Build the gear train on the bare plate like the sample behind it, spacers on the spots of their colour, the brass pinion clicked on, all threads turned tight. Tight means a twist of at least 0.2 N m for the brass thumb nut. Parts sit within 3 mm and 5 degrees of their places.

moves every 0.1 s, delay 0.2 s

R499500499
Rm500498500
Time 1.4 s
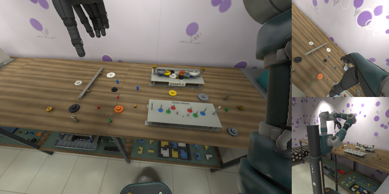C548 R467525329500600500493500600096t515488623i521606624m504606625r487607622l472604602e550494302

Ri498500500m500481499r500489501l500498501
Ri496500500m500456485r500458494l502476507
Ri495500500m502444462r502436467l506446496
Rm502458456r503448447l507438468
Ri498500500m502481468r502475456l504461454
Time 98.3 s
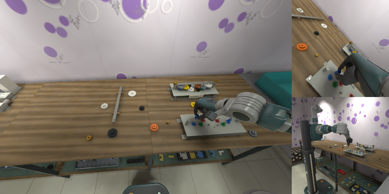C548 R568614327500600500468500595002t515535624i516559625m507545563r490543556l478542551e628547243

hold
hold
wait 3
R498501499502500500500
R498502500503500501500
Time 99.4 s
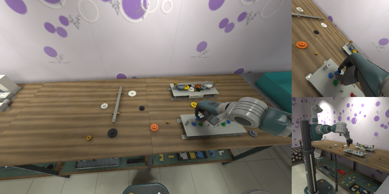C548 R570616327499600502468497595002t515535624i516559625m507545563r490543556l478542551e628546241

hold
R499501499t502508498
hold
hold
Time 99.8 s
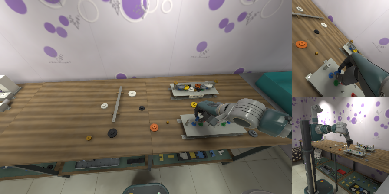C548 R570618327498600503467497595002t515535624i516559625m507545563r490543556l478542551e628546241

hold
hold
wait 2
R499506499
R499512499
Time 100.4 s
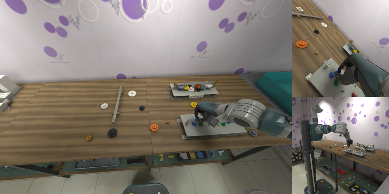C548 R570618327498600503468497595002t516535624i516559625m507545563r490543556l478542551e628546241

R499517499
R499517500
R498516499
R498514499t501506498i501494498
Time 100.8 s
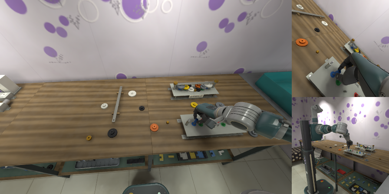C548 R570623327498600503467497595002t516535624i516559625m507545563r490543556l478542551e628547242

R499509499t500502499i500498499
Rt500499500i500501500
R499501499t500499500i500502500
Rt501498500i500502500
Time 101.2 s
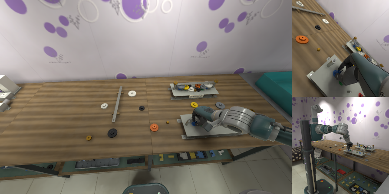C548 R570628327498600503467497595003t515534624i516560625m507545563r490543556l478542551e628549244

Rt500498500i499502500
Rt500495500i499504500m500500502r500499501l500499501
Rm500500504r500499502l500500503
Rm500499504r500499505l500499504
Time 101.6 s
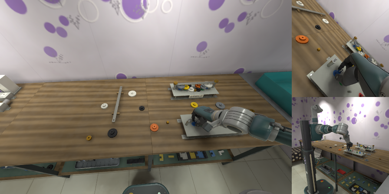C548 R570628327498600503467497595006t516532624i515562625m507545563r490543556l478542551e628549244

Ri500501500m499499507r500499504l501498506
R499495499r500499506
R499487499m499501504r500499505l501499502
R499475499m500500502r500499505l500500502
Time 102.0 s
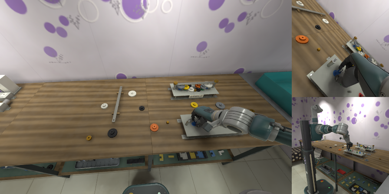C548 R570628327498600502467497595011t515529624i515566625m506544570r490541561l478540557e628549244

R499463499m500500502r500500502
R492460500r500500501
R479467503m500500502l501500501
R465483507t500499500i500501500r500500501
